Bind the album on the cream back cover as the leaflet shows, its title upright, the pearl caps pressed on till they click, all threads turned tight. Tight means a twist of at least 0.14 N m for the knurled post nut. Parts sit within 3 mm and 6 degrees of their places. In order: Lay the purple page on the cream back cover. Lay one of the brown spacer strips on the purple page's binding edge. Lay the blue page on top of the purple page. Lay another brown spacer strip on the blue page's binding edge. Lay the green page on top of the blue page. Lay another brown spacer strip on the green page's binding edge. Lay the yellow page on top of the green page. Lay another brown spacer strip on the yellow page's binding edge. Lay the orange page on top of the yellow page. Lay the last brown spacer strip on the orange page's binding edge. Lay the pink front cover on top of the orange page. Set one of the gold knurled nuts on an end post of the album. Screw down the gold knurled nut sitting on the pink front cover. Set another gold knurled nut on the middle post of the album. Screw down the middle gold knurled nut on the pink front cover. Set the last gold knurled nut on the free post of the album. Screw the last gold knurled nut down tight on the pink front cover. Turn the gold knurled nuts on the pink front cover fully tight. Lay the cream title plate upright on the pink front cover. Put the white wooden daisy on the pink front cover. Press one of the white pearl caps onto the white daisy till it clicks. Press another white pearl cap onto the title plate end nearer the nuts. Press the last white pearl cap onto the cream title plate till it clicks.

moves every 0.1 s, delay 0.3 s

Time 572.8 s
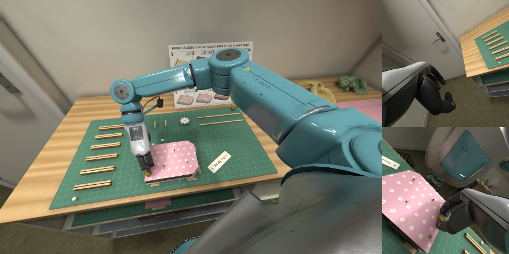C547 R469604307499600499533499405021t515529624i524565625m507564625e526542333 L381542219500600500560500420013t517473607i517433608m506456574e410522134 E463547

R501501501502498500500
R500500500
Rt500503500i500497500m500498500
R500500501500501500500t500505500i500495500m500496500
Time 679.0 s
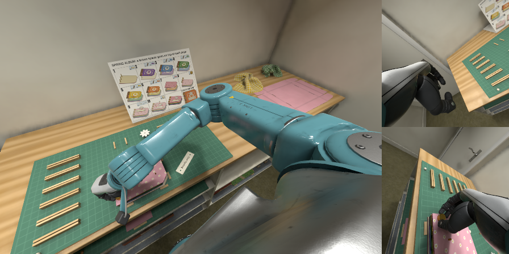C547 R447617281500600500401500511013t512532624i524560625m506560625e524562330 L378542223500600500560500420013t517473607i517433608m506456574e407521137 E463547

R500499501499463500500
R499499502500465500500
R499500501500464500500t502499500i500501500e491510495
R500500500500461500500t503499500i500501500
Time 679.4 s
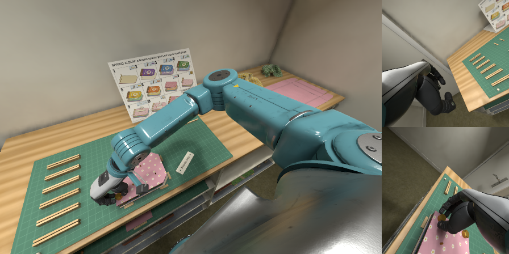C547 R447617281501600500410501457018t512530624i524563626m506564625e525552333 L378542223500600500560500420013t517473607i517433608m506456574e407521137 E463547

R501500499499459500500
R500499498499471500500
hold
hold
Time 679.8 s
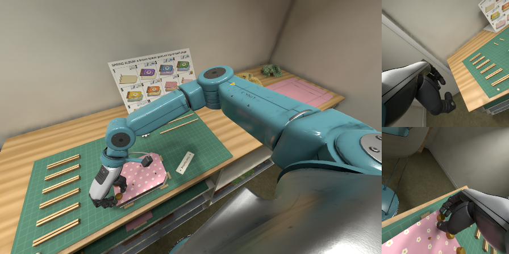C547 R447617282500600501444501417021t513529624i524564626m506565625e521553331 L378542223500600500560500420013t517473607i517433608m506456574e407521137 E463547

R500500501500500500500
R500500500
hold
hold
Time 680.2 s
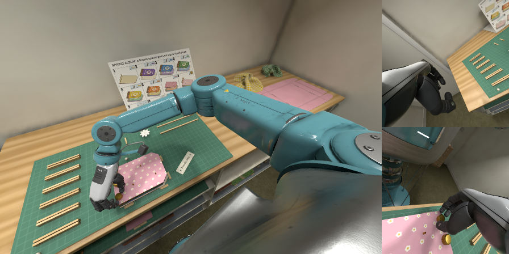C547 R447617281500600500467500406021t514529624i524565626m506565625e517556328 L378542223500600500560500420013t517473607i517433608m506456574e407521137 E463547

hold
R500501501t501504501i500494500m501496501
hold
R500502501t501505500i499494500m500495500
Rt500500499i499494500m500494500
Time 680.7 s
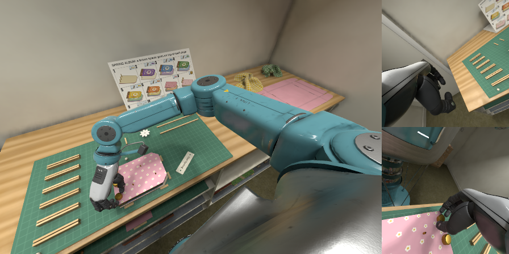C547 R447617281500600499467500406021t514529624i524565626m506565625e517556328 L378542223500600500560500420013t517473607i517433608m506456574e407521137 E463547

R500502500t500506499i499497499m500497499
R500502500501502500500t501516496i499493497m500494497
R500502501501515500500t503525492i498490496m499491495
R500502501500529500500t503526490i498489495m499489494
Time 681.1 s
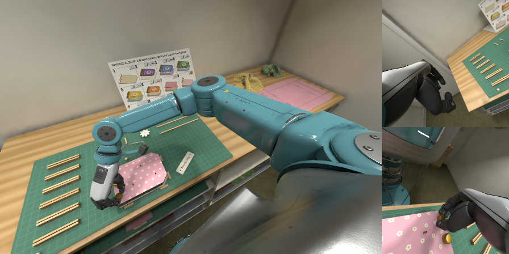C547 R447617281500600499467500406014t515531625i524559626m506561626e517556328 L378542223500600500560500420013t517473607i517433608m506456574e407521137 E463547

R500502500500536500500t504524491e516483511
R500502500500537500500
R500502500499537501500t507522492m499488494e511495505
R500501500499536501500e512512503
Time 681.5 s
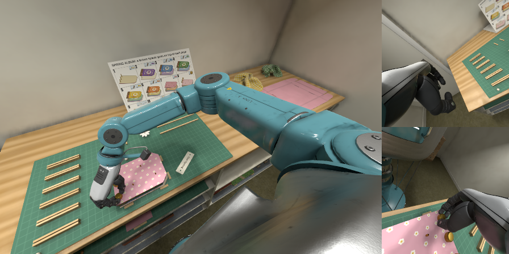C547 R447617282501600501448501415010t513534624i525558625m506560625e521554331 L378542223500600500560500420013t517473607i517433608m506456574e407521137 E463547

R500501500499537500500t511522492m499487494
R499501500499538500500
R499501500500539501500
R499501500500539501500
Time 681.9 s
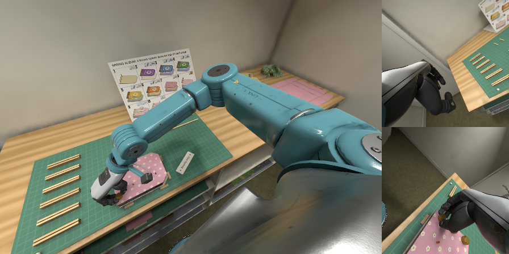C547 R447618282501600501412501453009t509535623i525557625m506561625e525552333 L378542223500600500560500420013t517473607i517433608m506456574e407521137 E463547

R499500501500527501500t513521492i497490496
R499500501500512501500
Rt515522492
hold
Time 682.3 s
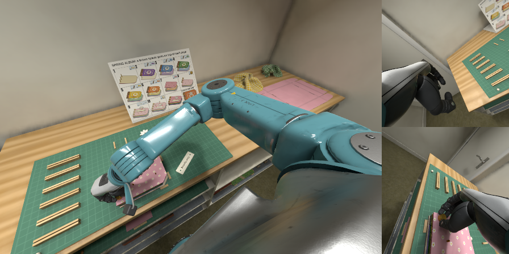C547 R447617281501600500400501505008t508535623i525556624m506561625e524561330 L378542223500600500560500420013t517473607i517433608m506456574e407521137 E463547

Rt514522492i496488496m500489495
hold
R500500499500499500500t509514496i497493497m500493497
R500500499500497500500t501502499i500498499m500499499
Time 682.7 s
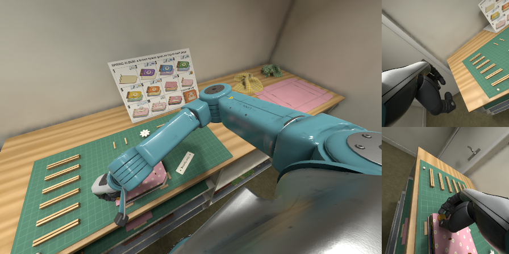C547 R447617281500600500401500516009t510535624i525558625m506559625e523563329 L378542223500600500560500420013t517473607i517433608m506456574e407521137 E463547

R500500499500488500500t499499500i501500499m500501500
R500499499500473499500t500499500i501501500m500501500e507481509
R501499500500461499500t501499500i500502500m500502500
R501499500500459500500t500498500i500502500m500502500
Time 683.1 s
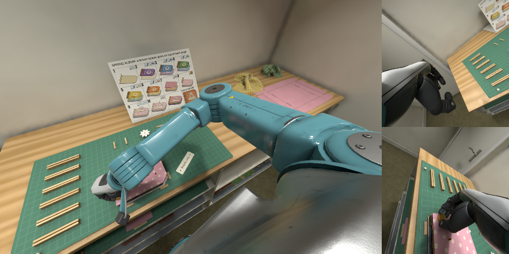C547 R447617281500600500401500511011t509533624i525559625m506561625e524563330 L378542223500600500560500420013t517473607i517433608m506456574e407521137 E463547

R500498500499461500500t502496500i500505500m500504500e495469503
R499498501499464500500t504496500i499504500m500504499
R498499502500465501500t504498500
R500501501500464500500t503499500i499501500m500499500
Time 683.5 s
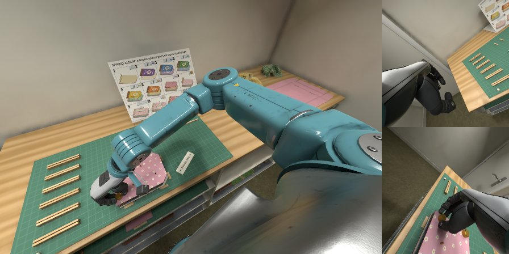C547 R447617281501600501409501459016t510531624i526561625m506564626e526553333 L378542223500600500560500420013t517473607i517433608m506456574e407521137 E463547

R500500500500459500500
R500499498499462500500
R500499498499478500500
R500500499500493500500
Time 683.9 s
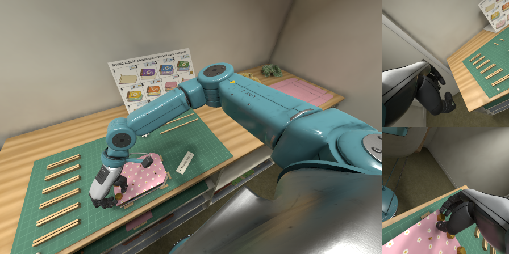C547 R447617282501600501442501418022t514528624i524565625m506566625e522550332 L378542223500600500560500420013t517473607i517433608m506456574e407521137 E463547

hold
hold
hold
R501501501t501503500i499496500m500496500
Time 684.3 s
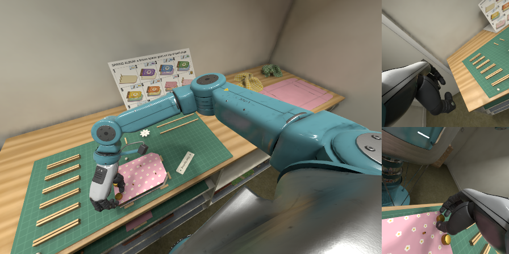C547 R447616281500600499467500406022t514528624i524565625m506565625e517555329 L378542223500600500560500420013t517473607i517433608m506456574e408521137 E463547

R501502502t501504500m500495500
Ri500496500m500495500
R500501501t500503500i500496500m501500500
R500502500t500498500i500496500
R500502500500502500500t500502500i500499500m500497499
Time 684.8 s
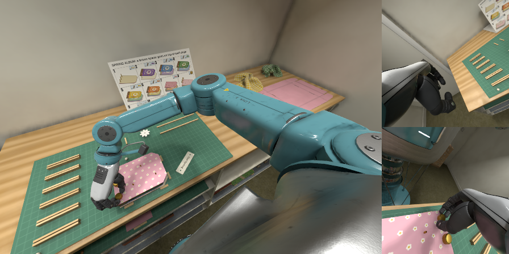C547 R447617282500600500467500406016t515531624i524561625m506562625e517555329 L378542223500600500560500420013t517473607i517433608m506456574e407521137 E463547

R500502501500515500500t501511497i499496498m499492497
R500502501501530500500t502519494i498493497m499490496
R501502501501536500500t503522492i498490496m499489495
R501501500500537500500
R500501500499536500500t506520493i498490497m499488495e510494505
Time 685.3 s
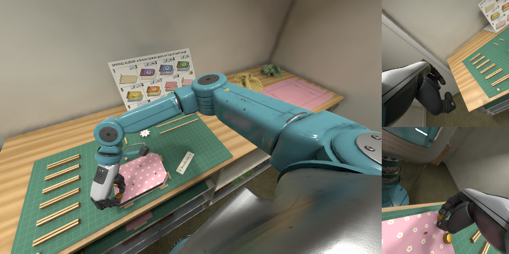C547 R447617282500600500459500409013t514532624i524560625m507561625e519555330 L378542223500600500560500420013t517473607i517433608m506456574e408521137 E463547

R500501500499536501500i498491497m499487495
R500501501500537501500
R500501501500539500500t510520493
R499501502500539500500
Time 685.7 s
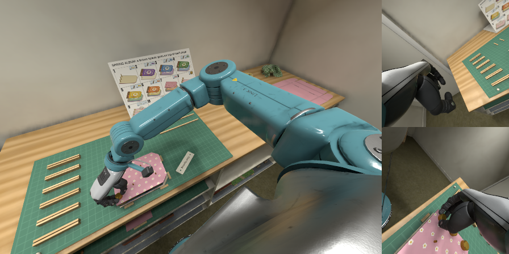C547 R447618282501600501419501441010t511534623i524558624m506561625e524549333 L378542223500600500560500420013t517473607i517433608m506456574e407521138 E463547

R499501502500538501500
R500500501500527501500
Rt512520493i497490496
R500500501500503500500
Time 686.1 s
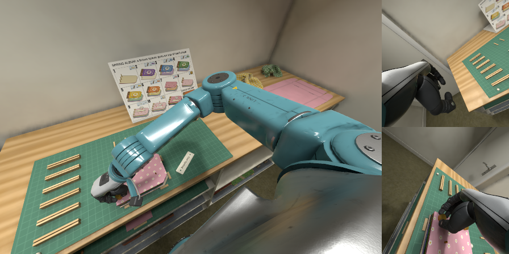C547 R447617282501600500400501492009t511535623i524558625m505560625e525557332 L378542223500600500560500420013t517473607i517433608m506456574e407521137 E463547

hold
Rt511517494i497491496m500490495
Rt503507498i499496498m500496498
Rt499500500i500499500m500501500
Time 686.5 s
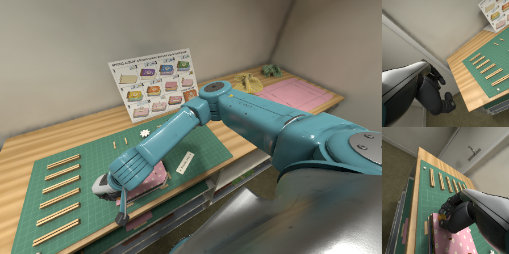C547 R447617282500600500401500515009t510535623i525558625m505560625e523561330 L378542223500600500560500420013t517473607i517433608m506456574e407521137 E463547

Rt499499500i500501500m500501500
Rt499498500m500502500
Rt500498500i500502500m500502500
Rt500496500i500504500m500504500
Rt503495500i499505500m501504500
Rt504494501
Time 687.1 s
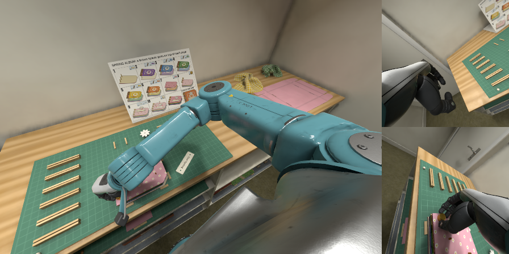C547 R447617282500600500401500516013t510533623i525561625m505561625e523561330 L378542223500600500560500420013t517473607i517433608m506456574e407521137 E463547

Rt505495501
Rt505496501
R500497499500498500500
R500493499500495500500
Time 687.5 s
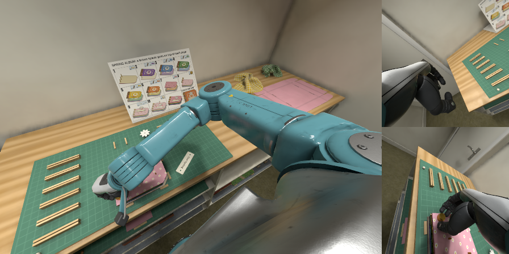C547 R447617282500600500401500516023t512528624i524566625m506566625e523561330 L378542223500600500560500420013t517473607i517433608m506456574e407521137 E463547

R499489502500486500500t500501500
R497487505500475500500t498502500
R496491508500469500500t498503500
R495497510500467500500
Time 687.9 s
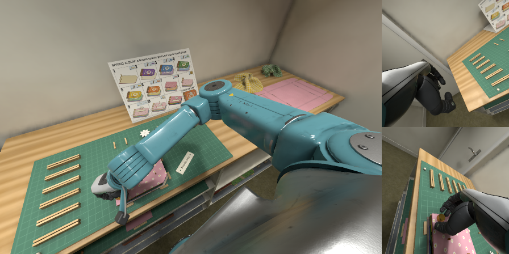C547 R447616282500600500401500513027t517524624i524566625m506566625e524560330 L378542223500600500560500420013t517473607i517433608m506456574e407521137 E463547

R494499511500466500500
R493499511500467500500
R493500511500467500500
R494500511500466500500
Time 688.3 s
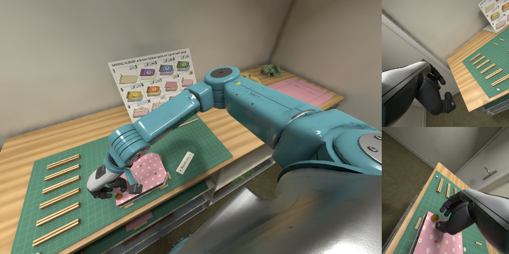C547 R446613284501600500404501471024t515527624i524566625m506566625e527551334 L378542223500600500560500420013t517473607i517433608m506456574e407521137 E463547

R495502510500465500500
R495504508499466500500
R496508505499472500500
R498512502500479500500
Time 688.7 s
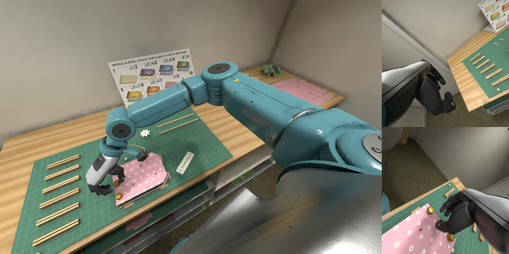C547 R443612289500600501425501434024t515527624i524566625m506566625e524550332 L378542223500600500560500420013t517473607i517433608m506456574e407521137 E463547

R500510500501488500500
R501505500501495500500
hold
hold
